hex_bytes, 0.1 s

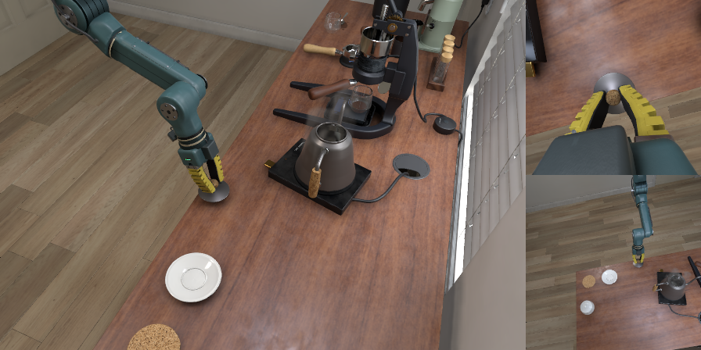R -105 749 679, 28 95 -14, -43 -1 -90, 18. Base. Camera 789, 2 72 69, 100 -2 0

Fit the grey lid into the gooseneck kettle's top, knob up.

8857CA74B80680E803F17800800800
